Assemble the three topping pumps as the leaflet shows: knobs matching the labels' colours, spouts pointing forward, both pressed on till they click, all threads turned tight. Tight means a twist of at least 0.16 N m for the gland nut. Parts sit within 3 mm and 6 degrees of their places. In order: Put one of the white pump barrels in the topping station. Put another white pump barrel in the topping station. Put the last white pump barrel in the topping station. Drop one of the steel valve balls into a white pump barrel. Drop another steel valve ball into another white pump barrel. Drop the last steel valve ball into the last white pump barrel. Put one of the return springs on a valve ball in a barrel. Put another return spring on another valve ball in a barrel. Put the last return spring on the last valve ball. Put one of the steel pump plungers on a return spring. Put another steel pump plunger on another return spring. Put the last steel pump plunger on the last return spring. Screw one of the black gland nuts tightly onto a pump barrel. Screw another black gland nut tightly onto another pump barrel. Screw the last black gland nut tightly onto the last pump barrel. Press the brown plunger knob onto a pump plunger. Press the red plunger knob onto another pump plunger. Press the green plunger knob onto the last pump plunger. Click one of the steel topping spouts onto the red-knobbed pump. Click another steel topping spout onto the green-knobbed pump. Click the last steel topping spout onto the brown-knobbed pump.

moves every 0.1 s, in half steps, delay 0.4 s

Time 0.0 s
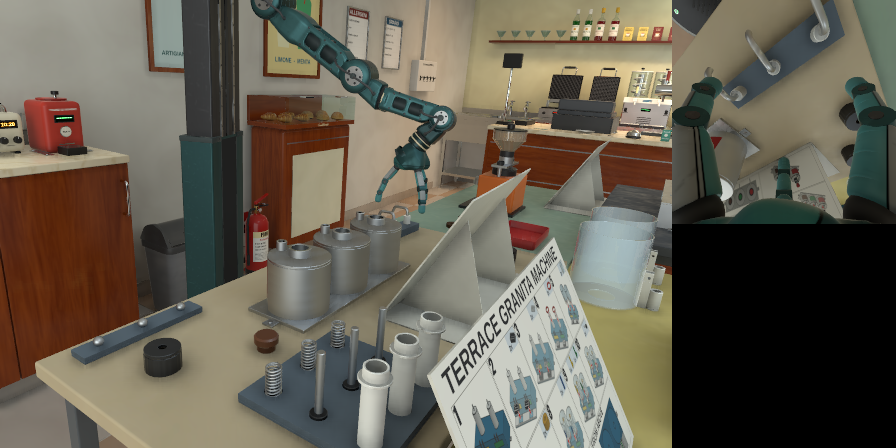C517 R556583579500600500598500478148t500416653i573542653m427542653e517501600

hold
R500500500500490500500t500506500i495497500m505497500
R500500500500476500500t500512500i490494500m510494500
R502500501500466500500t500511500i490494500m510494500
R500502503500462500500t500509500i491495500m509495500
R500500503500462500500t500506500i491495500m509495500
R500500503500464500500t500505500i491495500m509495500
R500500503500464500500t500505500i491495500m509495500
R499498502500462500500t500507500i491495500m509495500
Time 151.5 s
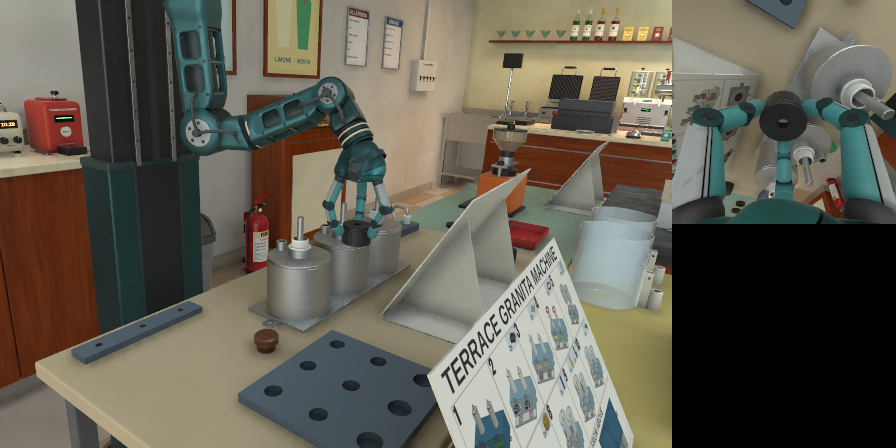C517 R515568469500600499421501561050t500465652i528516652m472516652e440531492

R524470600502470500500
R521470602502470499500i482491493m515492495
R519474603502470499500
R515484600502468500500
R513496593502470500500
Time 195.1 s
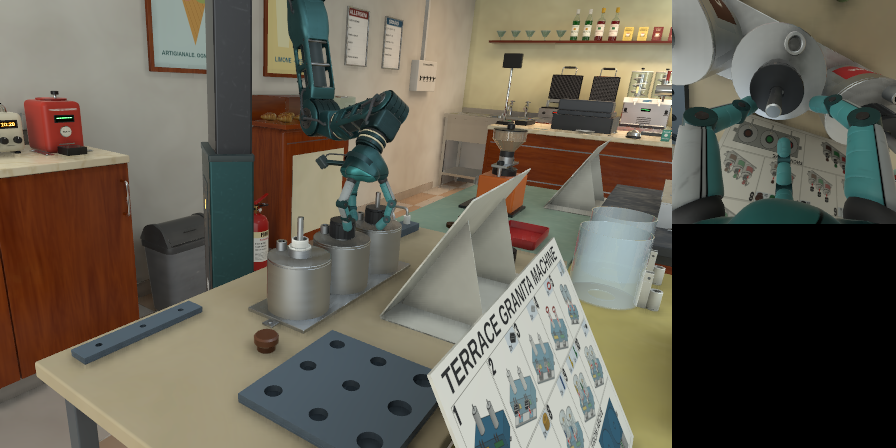C517 R518575496500600498567501575067t500457652i536521652m465520653e492528561

R486498398t500501500
R477496373m505497499
R504504425t500499500m513493498
R547506498m510494499
R542498546m502499500
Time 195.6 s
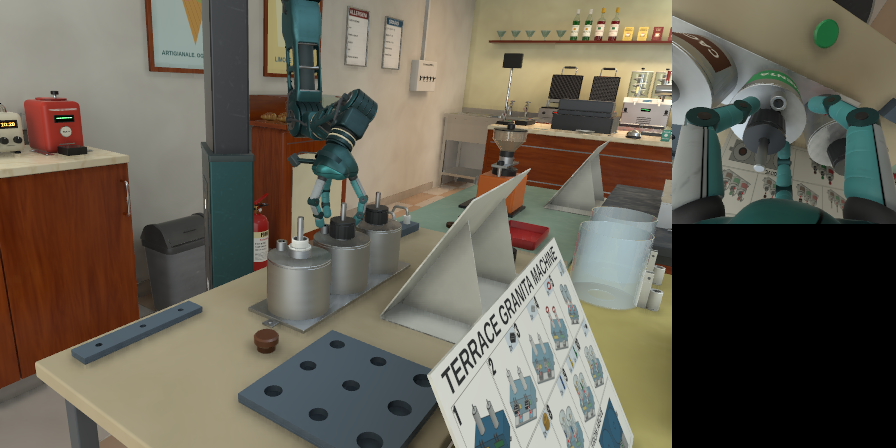C517 R503576501501600501565498576071t500460653i536521652m457525653e484530570

R528494558
R517494543i494496500
hold
R501504491i499500500
hold
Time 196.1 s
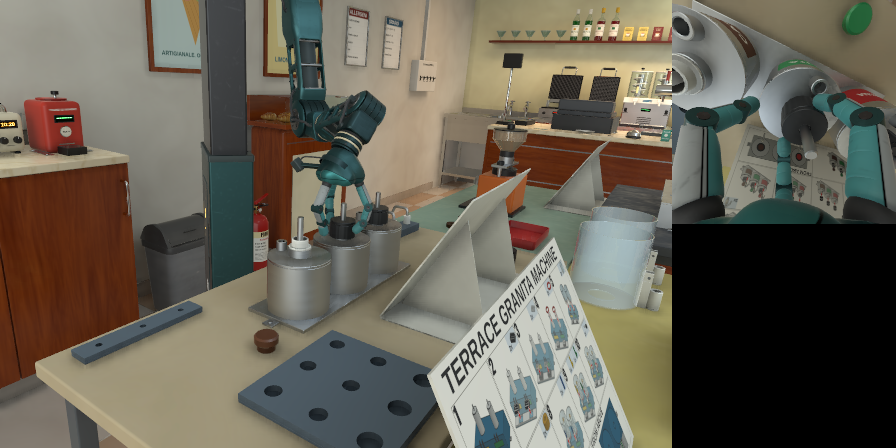C517 R506576492501600501567499575067t500459653i539523653m466520652e488529563

hold
hold
Rt500505500i495497500m504498500
hold
Rt500506500m504498500
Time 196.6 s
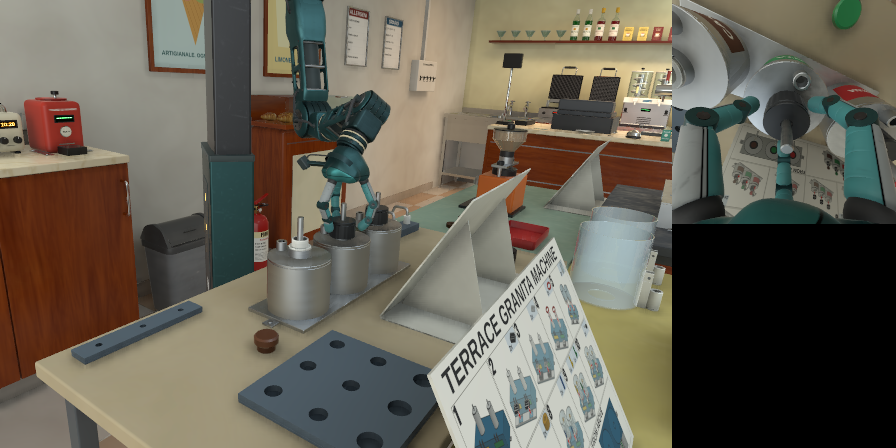C517 R508576494500600500567500574065t500459653i535520653m465520652e487529565

Rt500506500i495497500m504498500
Rt500506500i495497500m504498500
Rt500506500i499500500m504498500
Rt500501500i498499499m501500500
Rt500507498i491495497m508495498
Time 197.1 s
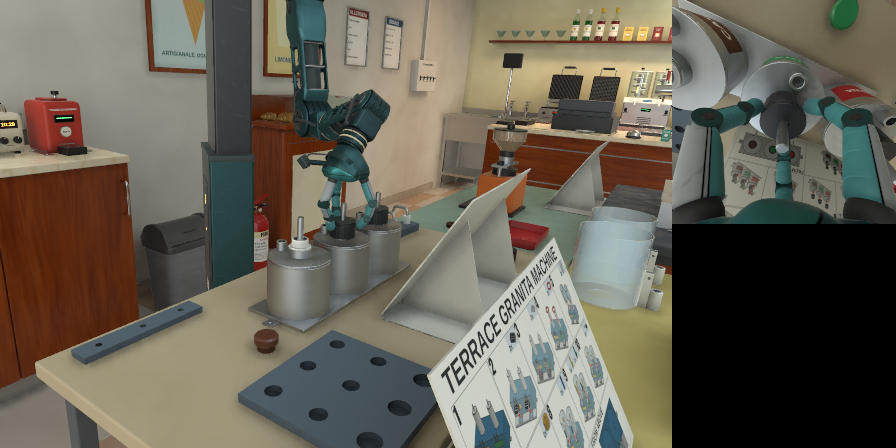C517 R508575496500600500567500574055t500464653i531518653m469518652e487529565

Rt500513495i483490494m516491494
Rt500517493i479488491m521488491
hold
hold
hold
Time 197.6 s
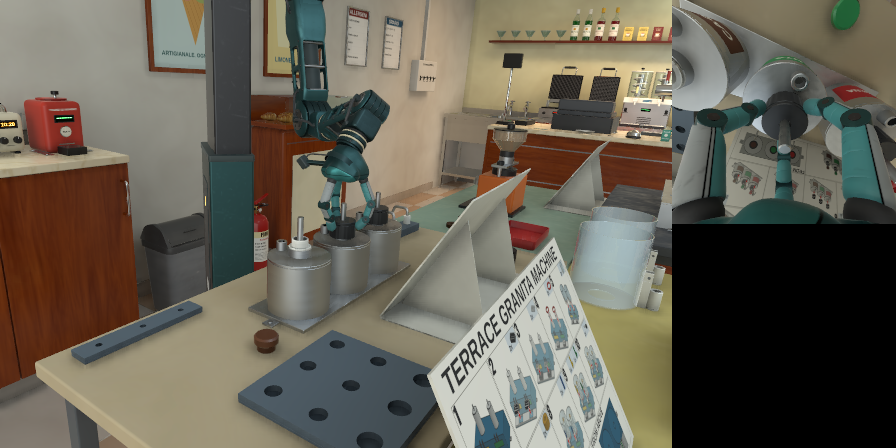C517 R508575495500600500567500574051t500468653i530517653m470517653e487529565

R500498500500512500500
R500498500500524500500
R500498500500530500500
R500498500500532500500
R502498499500534500500
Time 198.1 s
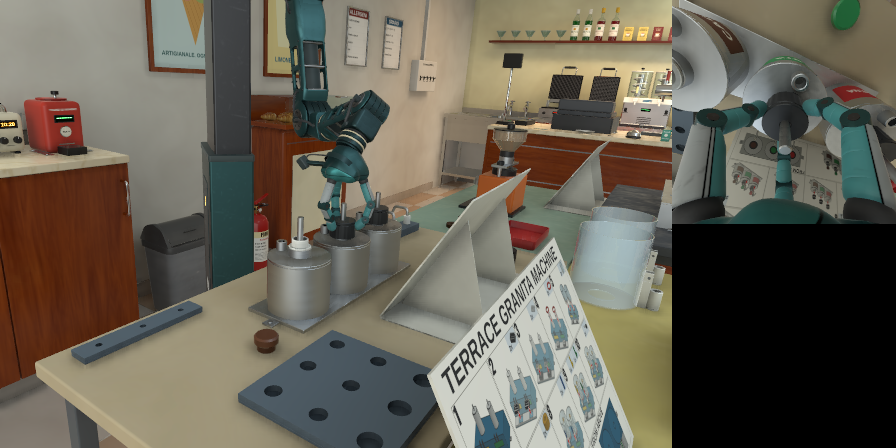C517 R508576495500600500568500573050t500469652i529517652m470517652e487529565

R502498499500534500500
R501498502500522500500
hold
R500498500
hold
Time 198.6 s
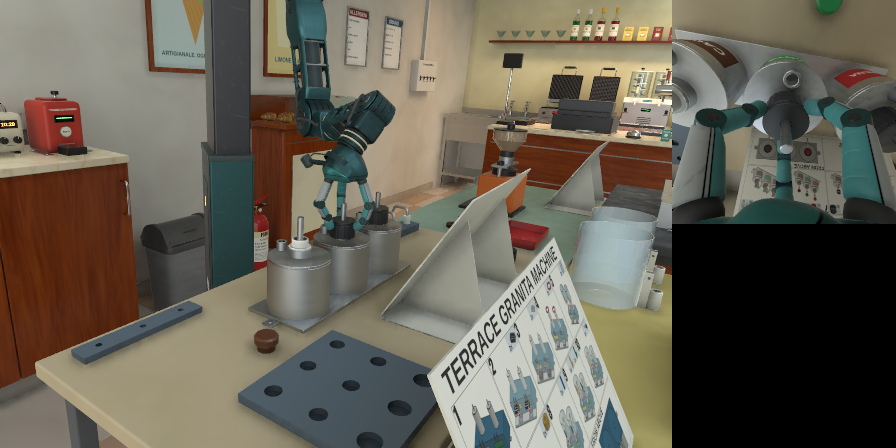C517 R508576495500600500584500554050t500469652i530517652m471517652e489528561

hold
hold
R499498498
R500500496
hold
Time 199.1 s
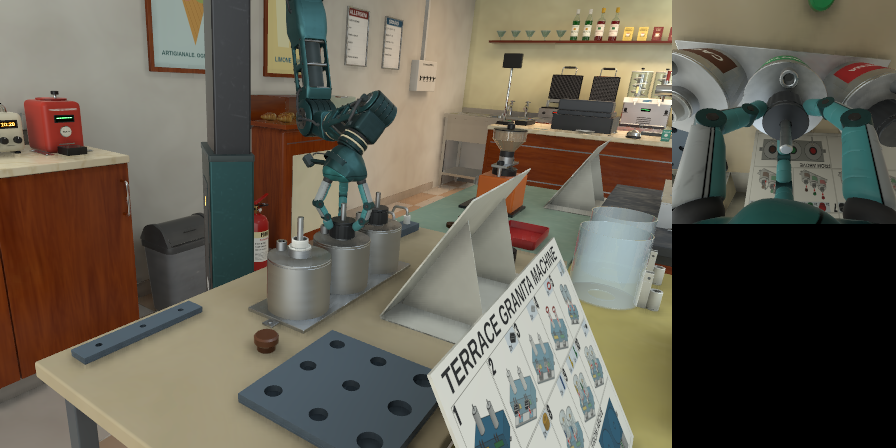C517 R508576495500600500587500550050t500469652i530517652m471517652e490528560

R500498496
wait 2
Rt500508498i488493497m511494497
Rt500501500i499499500m501499500
R500496496t500499500i501500500m499500500
R501492497t500498500m499501500
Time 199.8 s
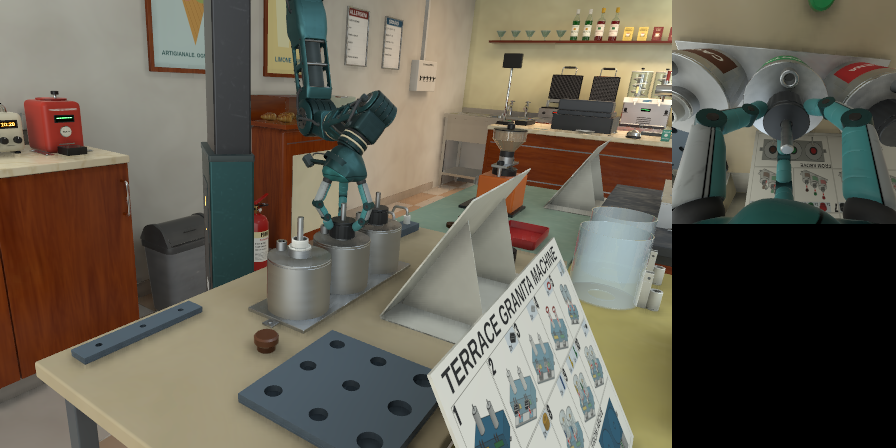C517 R508576495500600500587500549050t500469652i530518652m471517652e490528560

R502468499t500497500i500500499m498501500
R503444501500500500500t500497500i500500499m497501500
R509436511500486500500t500491500i506503500m493504500
R518442523501470502500t500491500i505503500
R525454535501464502500
R534466547500464500500
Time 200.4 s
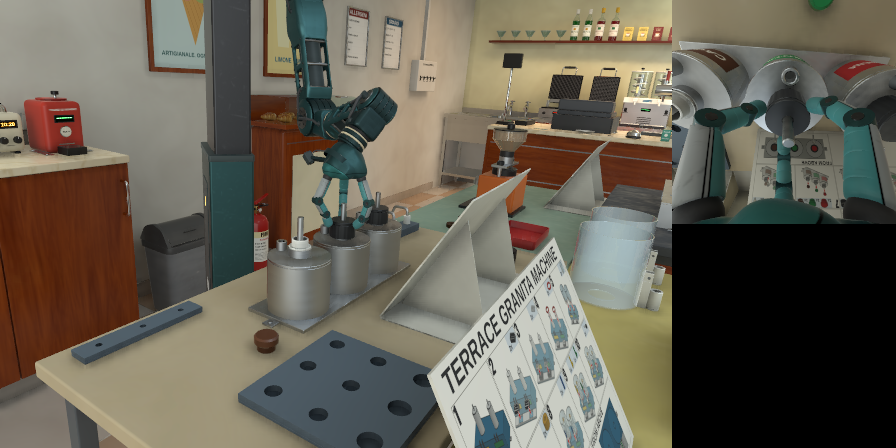C517 R508572495500600500587500548054t500467652i533519653m470518652e491527559

R537476554502464499500
R538482556502462499500
R536486557500462500500
R534490557500464500500
R532492558502464499500
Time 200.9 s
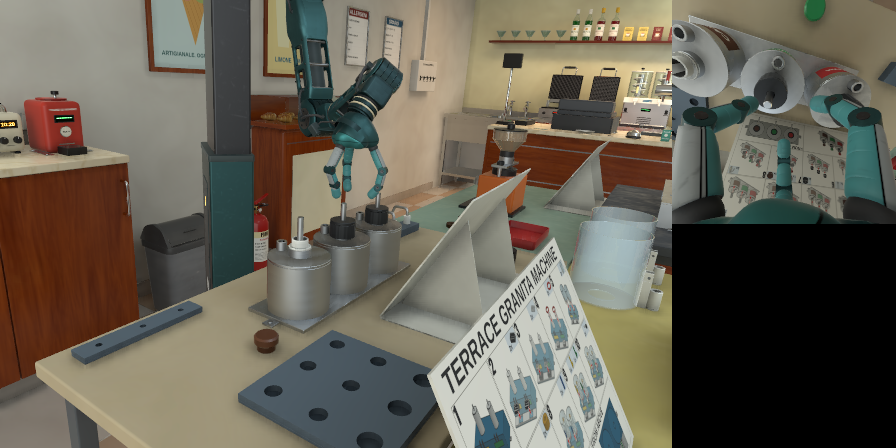C517 R513558502500600499573500568069t500457652i537522652m463521652e491528563

R531492561502464499500
R530494563502464499500
R528494564502464499500
R526494563502464499500
R524494564500464500500
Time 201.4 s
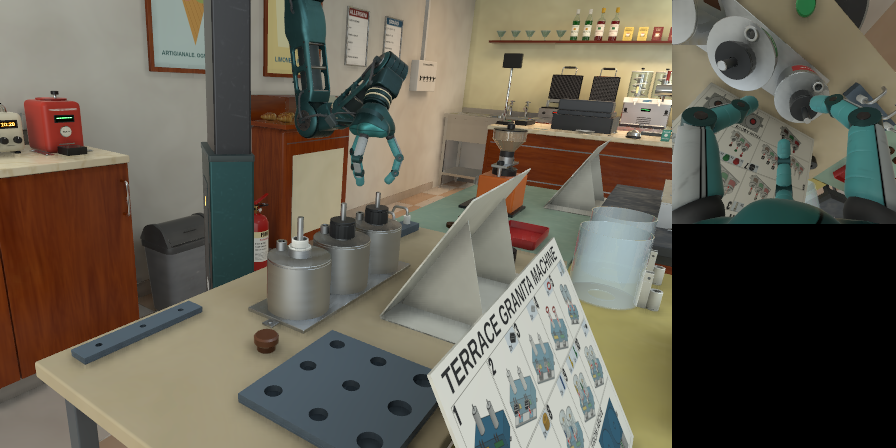C517 R523554517500600500546501589070t500457652i537522652m463522652e489530571

R522492565500464500500
R520492565502462499500
R518494566502462499500
R516494567502464499500
R516492567502464499500
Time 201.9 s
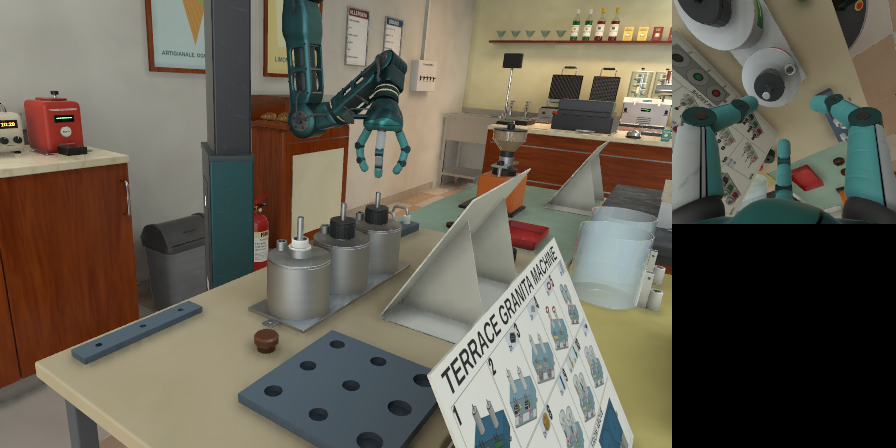C517 R530553534500600499513501599070t500457652i537522652m463522652e483531578

R514492566502464499500
R510494567502464499500
R508494568502464499500
R508494568502464499500
R506494567502464499500
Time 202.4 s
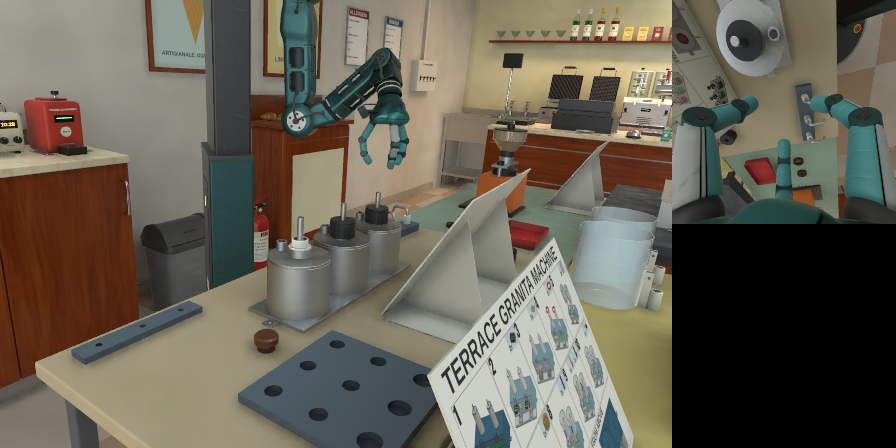C517 R535551553500600499478501598070t500457652i537522652m463522652e478531580

R504492568503464501500
R501492566503464501500
R500492569502462499500
R498494570502462499500
R496494571502464499500
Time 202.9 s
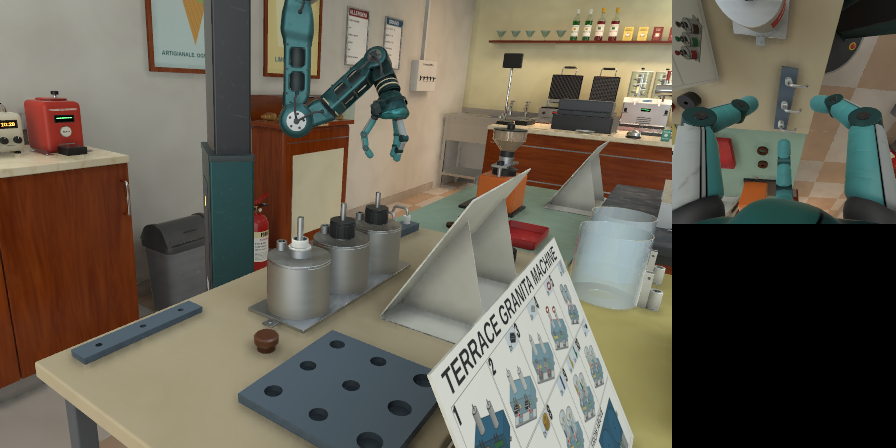C517 R537549571500600499447501584070t500457652i537522652m463522652e475531580

R494492571502464499500
R492492570501464502500
R490494567501464502500
R490494560503468501500
R490494549502472499500
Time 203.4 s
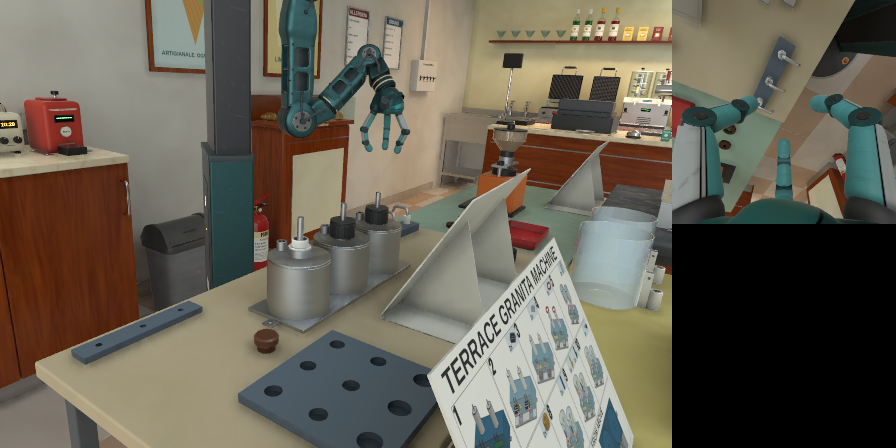C517 R537547590500600499421501561070t500457652i537522652m463522652e476531579

R494496528502484499500
hold
R500500500
hold
hold
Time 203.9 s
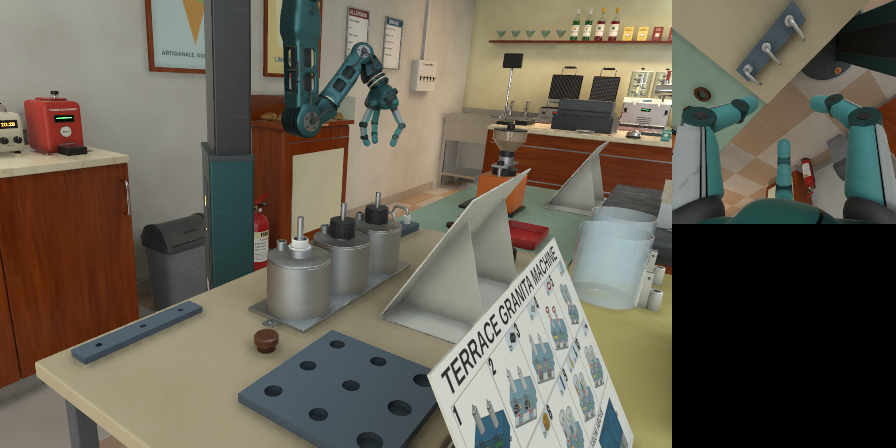C517 R534545607500600499406501534070t500457652i537522652m463522652e479531581

hold
hold
R500502500
hold
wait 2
B500500496
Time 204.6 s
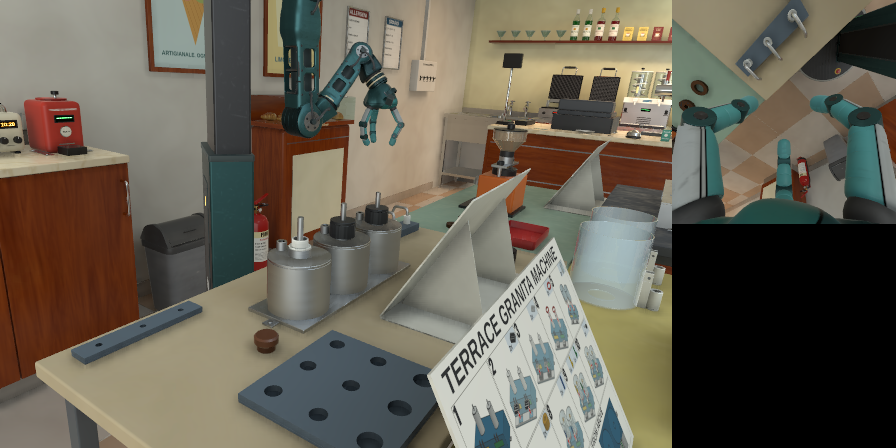C517 R534545608500600500405500532070t500457652i537522652m463522652e479531581

B498500487
B495500473
R499500498 B491500460
R498498496 B488501448
B487501438
R498498496500500500500 B485501431
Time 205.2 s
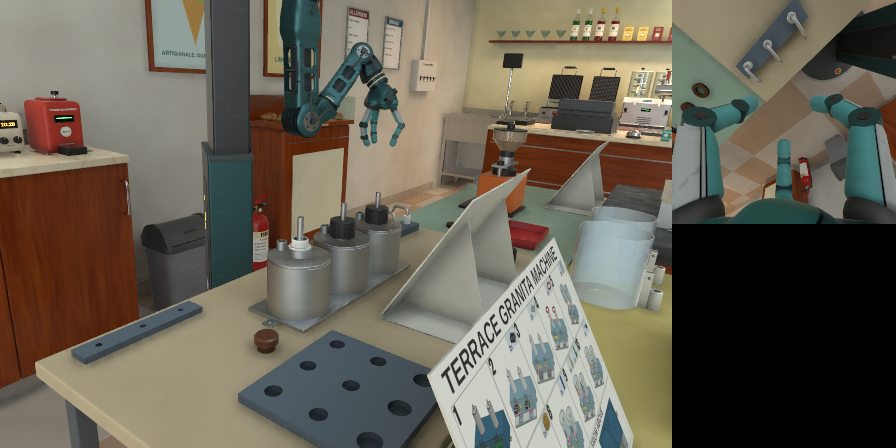C517 R534545606500600500406500534070t500457652i537522652m463522652e479531581

B484501428
B484501426
B484501427
B485501430
B486501437
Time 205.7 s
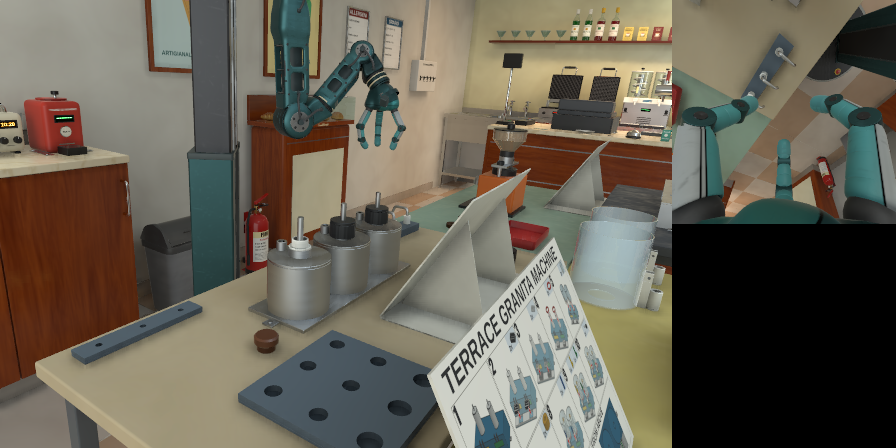C517 R533545587500600500416500554070t500457652i537522652m463522652e474531575

B489501446
B491501458
R503502502 B493500470
B496500484
R500500503 B503500492
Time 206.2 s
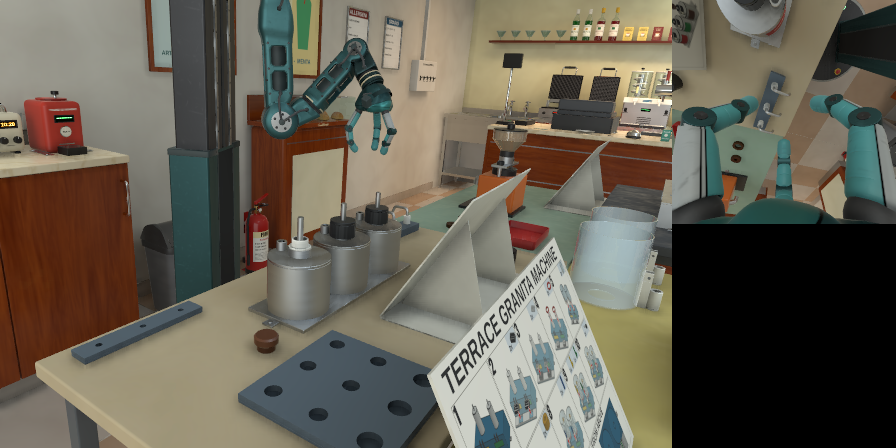C517 R525545566500600500432500574070t500457652i537522652m463522652e466531570

B514500486
B527500471
B540499455
R512504493 B551498444
B558497437
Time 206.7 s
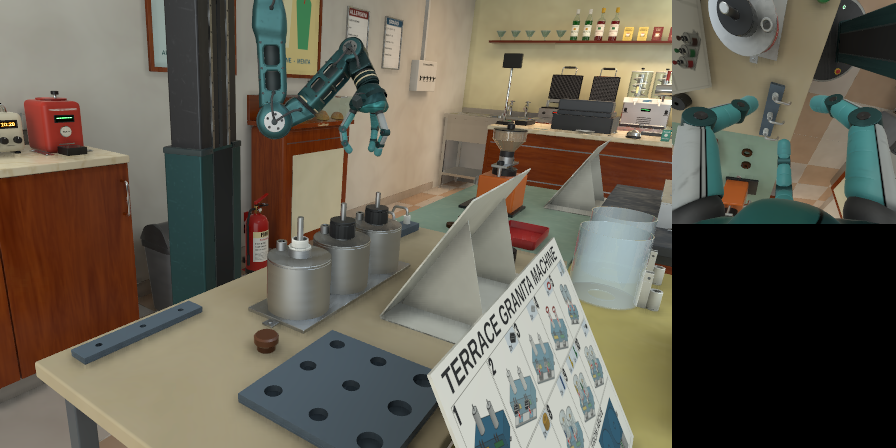C517 R523545560501600500439501579070t500457652i537522652m463522652e463531568

B560496434
B559496435
B554497442
B546498452
B535498463
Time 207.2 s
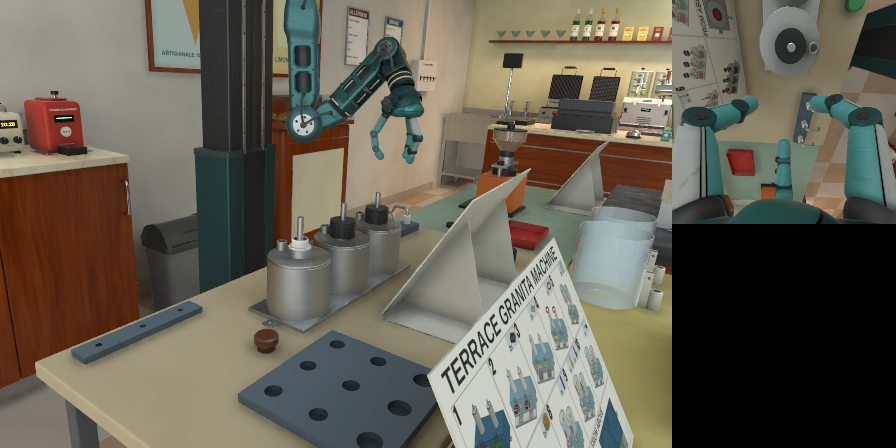C517 R544545537500600500454500589070t500457652i537522652m463522652e483531558

B522499477
hold
R494496507
hold
hold
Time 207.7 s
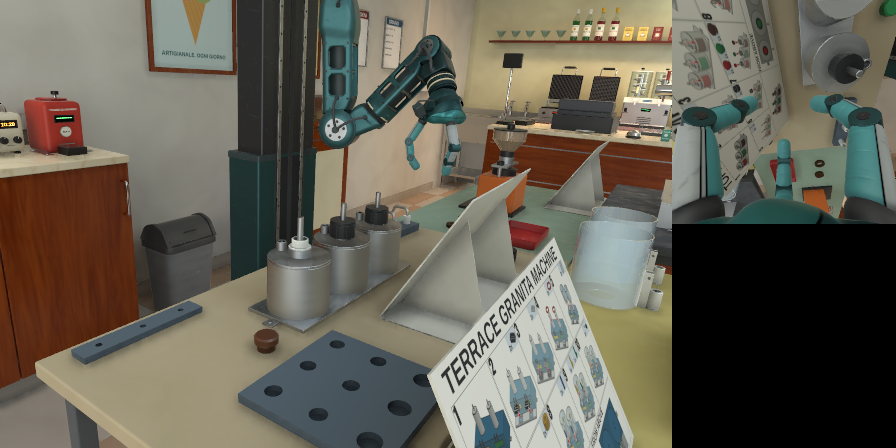C517 R559546509500600500472500596070t500457652i537522652m463522652e504531541

R502502498
hold
hold
hold
hold
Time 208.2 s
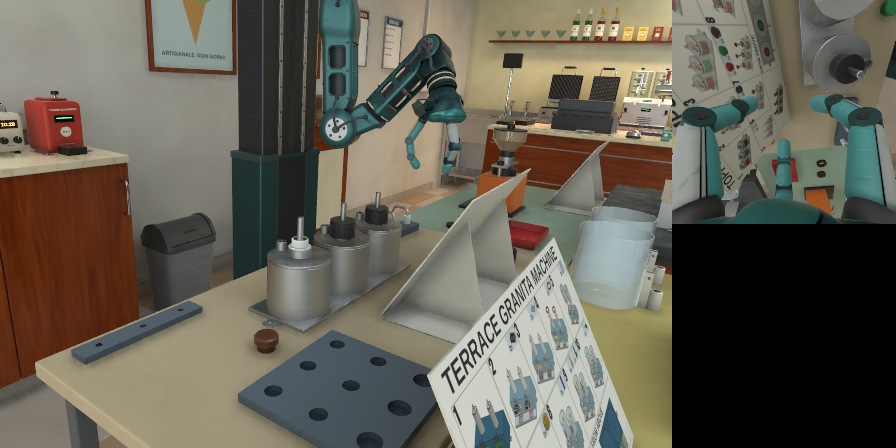C517 R558545510500600500472501596070t500457652i537522652m463522652e506531539

R513516525500492500500
R533536546500486500500
R548550560500484500500
R559552565500484498500
R562546569500480498500
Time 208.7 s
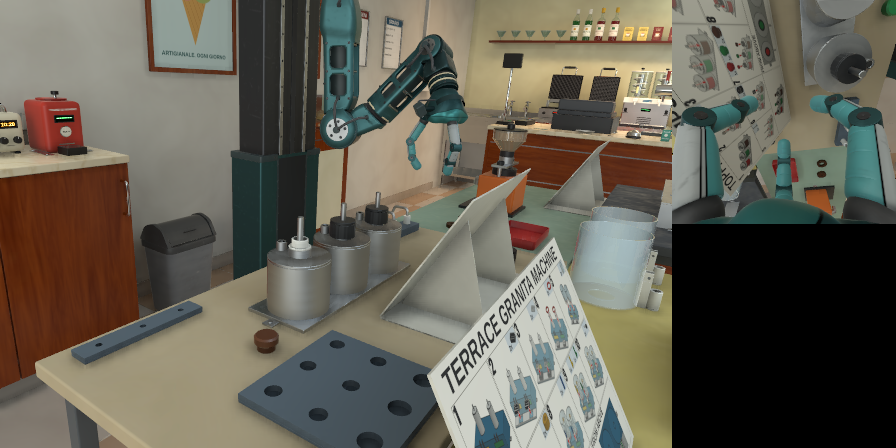C517 R559545510500600500472500596070t500457652i537522652m463522652e506531539

R563540574500478498500
R560538579502478498500
R560536581502476498500
R562536580500474498500
R565538576500476500500
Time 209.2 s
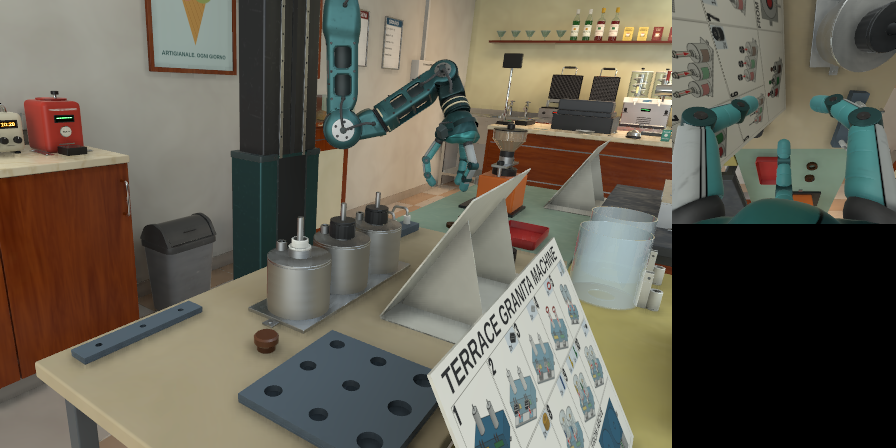C517 R573558527500600499456501590070t500457652i537522652m463522652e506531540

R569540569502480500500
R574540562502482498500
R582542553502486498500
R586544544500488498500
R589548534500492498500
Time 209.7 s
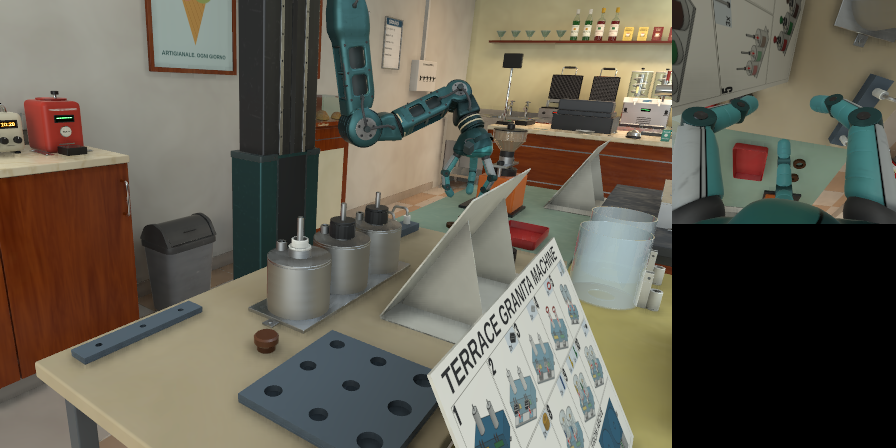C517 R589569548500600499438501578070t500457652i537522652m463522652e517530543

R587552524502494498500
R582560500502494498500
R569564477501496496500
R535558453501498496500
R502546437
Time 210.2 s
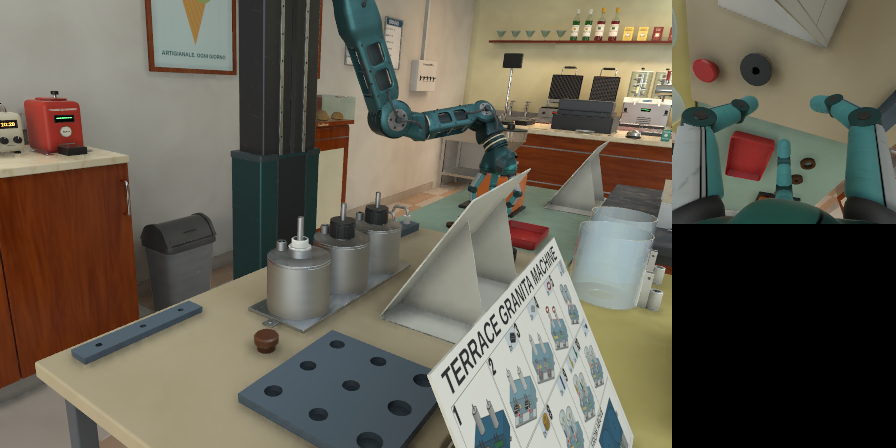C517 R611581561499600499429500571070t500457652i537522652m463522652e535525551

R485532439500498498500
R481520455
R489508477
R496502491
hold
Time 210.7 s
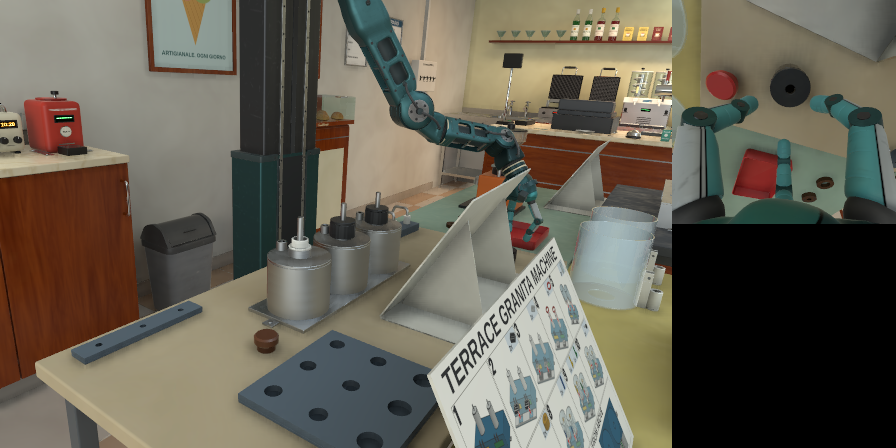C517 R622596552500600500427500568070t500457652i537522652m463522652e548519550

R500502500
R502498502500498500500
R507488514500486500500
R515478526500472500500
R515478526500466500500
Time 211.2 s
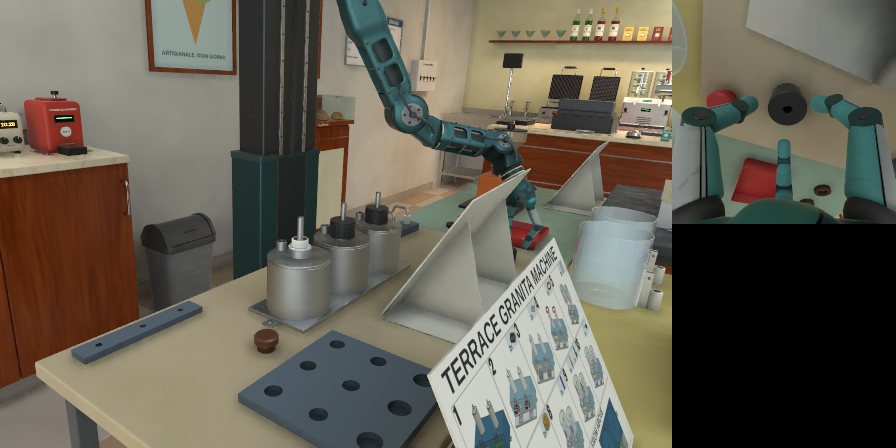C517 R620598547500600500426500568070t500457652i537522652m463522652e544521547

R511484515500464500500
R502500500500464500500
R490514488500466500500
R481522477500466500500
R477522474500468500500
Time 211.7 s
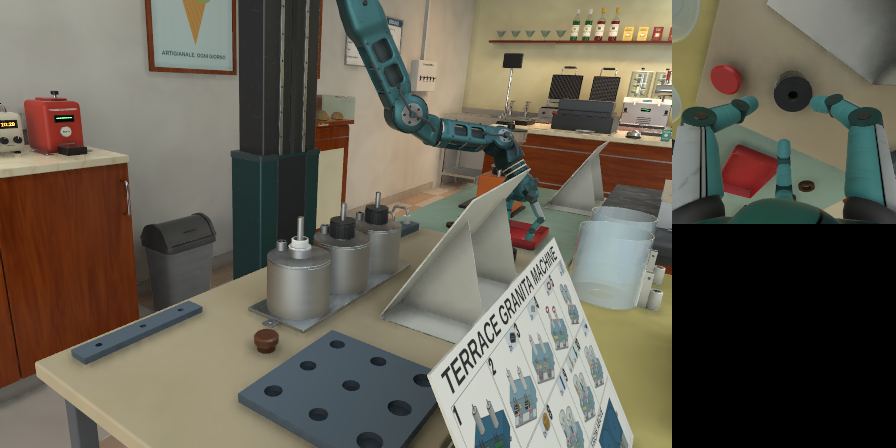C517 R622594552500600500414500551070t500457652i537522652m463522652e544521548

R484516482500480500500
hold
hold
hold
hold
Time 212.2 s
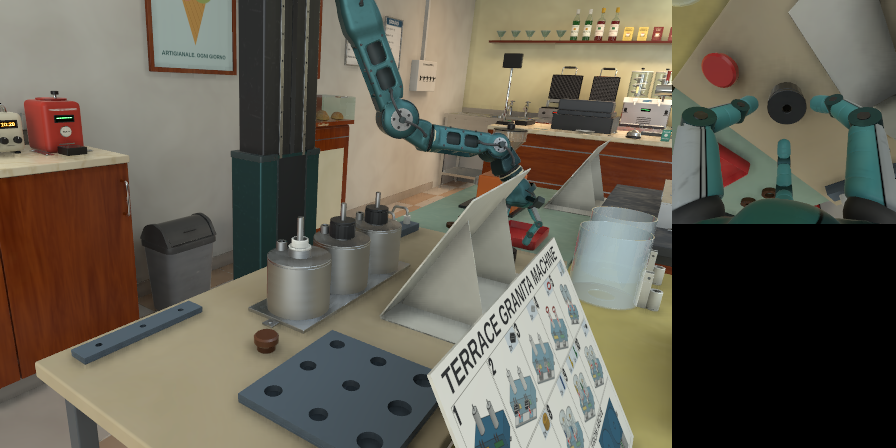C517 R619598548500600499403500523070t500457652i537522652m463522652e539524544

hold
R498498502
hold
hold
hold
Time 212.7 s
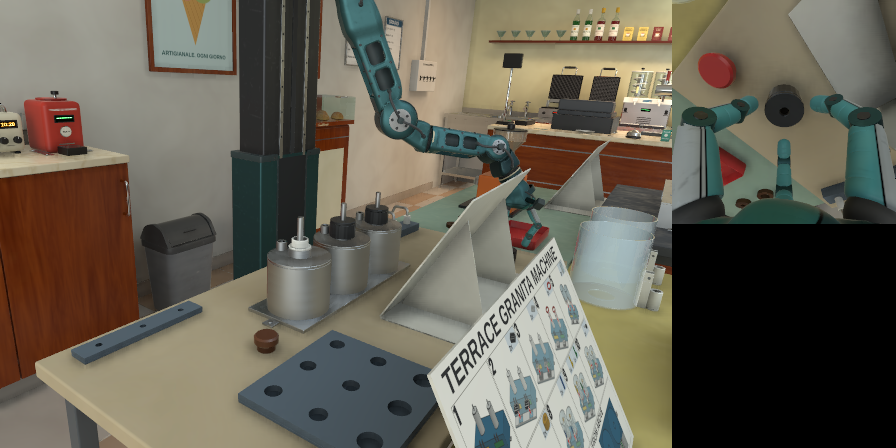C517 R619598547500600499402500522070t500457652i537522652m463522652e538524544

R500522500
R498540502
R498538502
R500522500
R500510500
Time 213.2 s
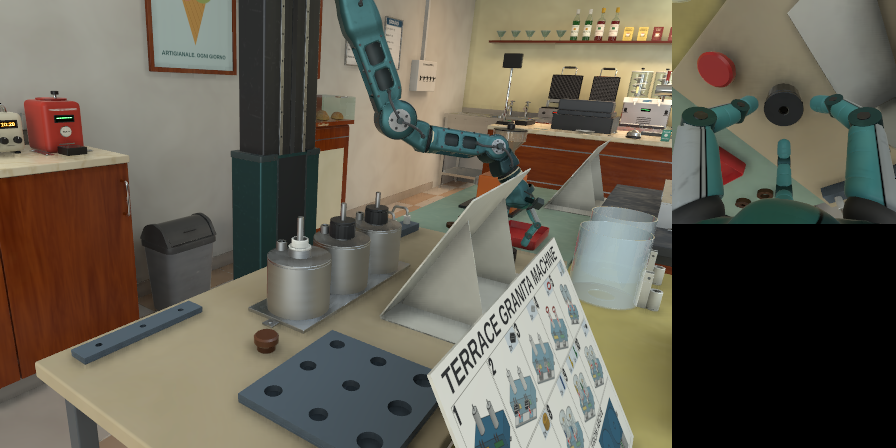C517 R618599548500600499402500522070t500457652i537522652m463522652e538524544

hold
R500500500
hold
Rt500502500i498499500m502499500
Rt500504500i496498500m504498500
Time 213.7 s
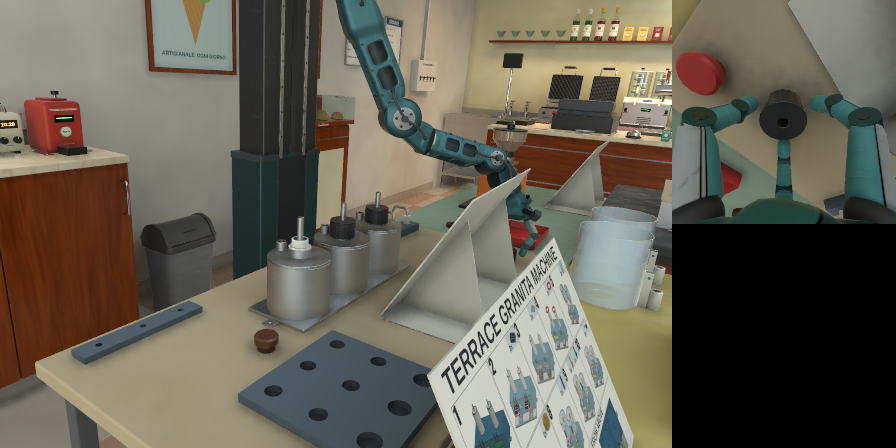C517 R618606548500600499402500522070t500457652i537522652m463522652e540523544

Rt500504500
Rt500504500i496498500m504498500
Rt500504500i496498500m504498500
Rt500504500i496498500m504498500
Rt500504500i496498500m504498500
Rt500504500i496498500m504498500
Rt500499500i500500501m504498500
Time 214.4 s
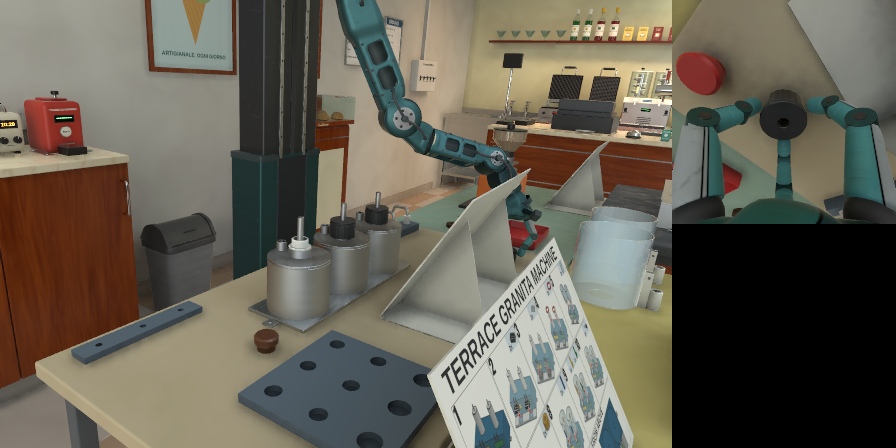C517 R618606548500600499402500522061t500462652i534519652m467519652e540523544

Rt500501500i498499500m501499500
Rt500506499i492495498m507496498
Rt500512496i485491494m512493495
R500498500t500514496i482490493m516490494
R500486500
R499470506500502498500t500513496m516491494
R495458540500510498500
R486450573500518500500
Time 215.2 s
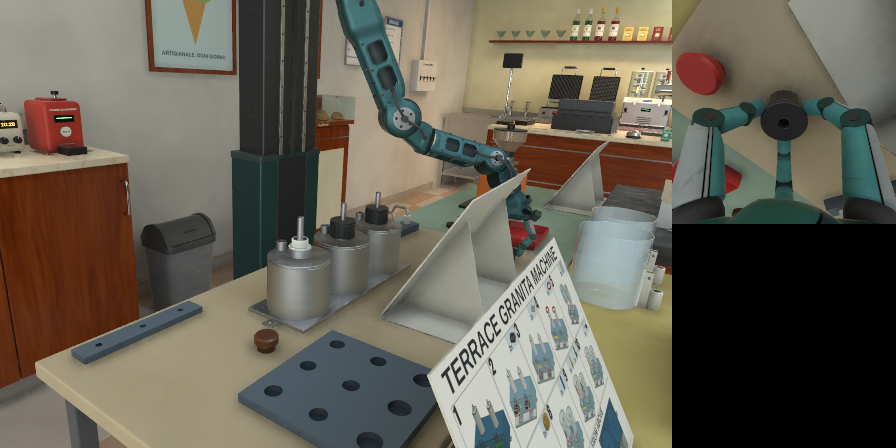C517 R618606548500600499402500522051t500466652i529517652m472516652e540523544

R470438577500526502500
R451434561500532502500
R431436525502534500500
R418442492502536500500
R412452462502534502500
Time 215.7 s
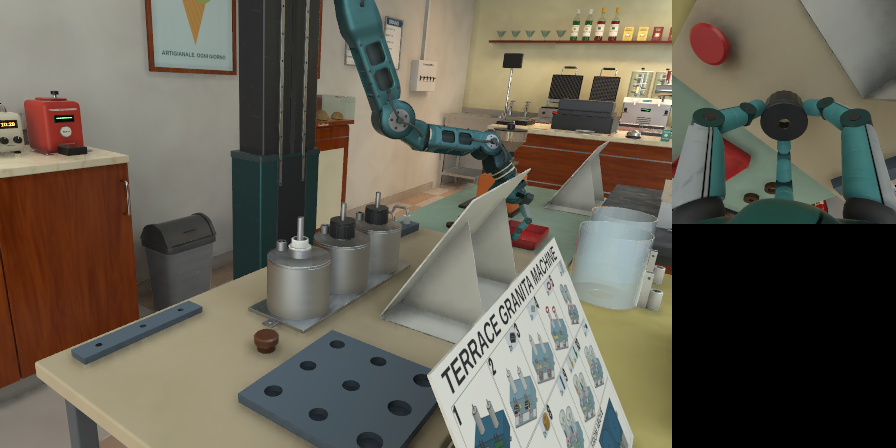C517 R616595558501600499405501531050t500466652i529517652m472516652e537524547

R414462444500532502500
R417472432500532502500
R422476427500530502500
R423480423499530504500
R424482419499530504500
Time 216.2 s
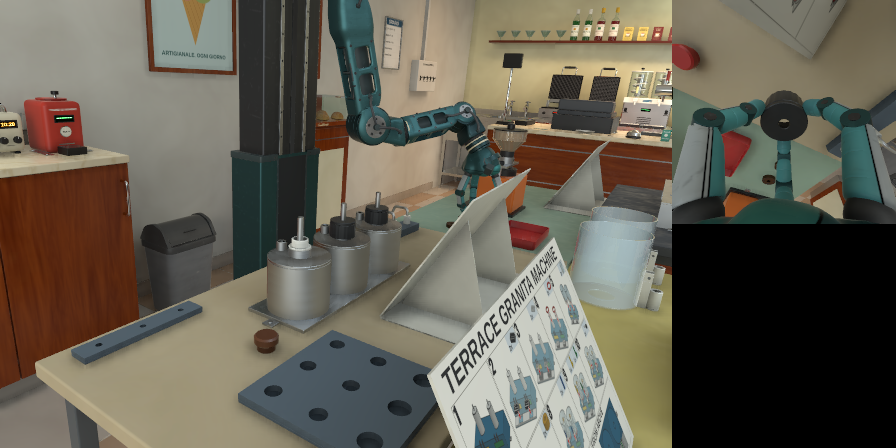C517 R596580558501600500419501559050t500466652i529517652m472516652e522529546

R426484418500528502500
R429484416500528502500
R431484415498530502500
R433484415498532502500
R433486415498532502500
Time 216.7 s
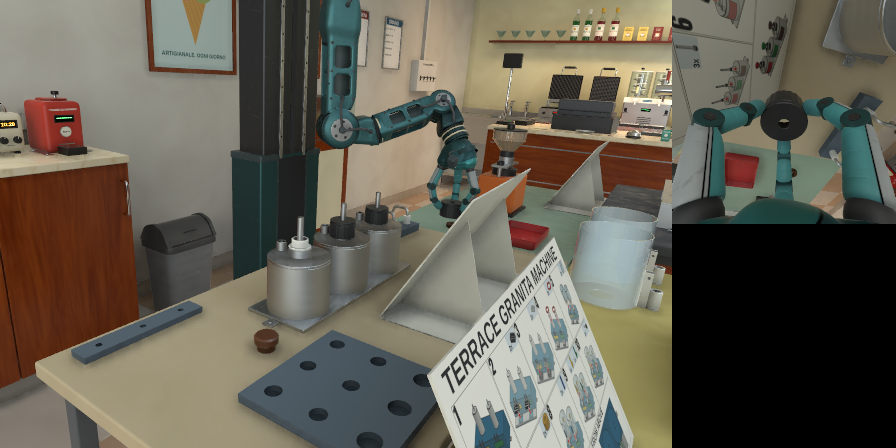C517 R575574538501600500439500579050t500466652i529517652m472516652e503531539

R433484415498532500500
R431482417498534500500
R428480420500534502500
R424478426500534502500
R419476431498536502500
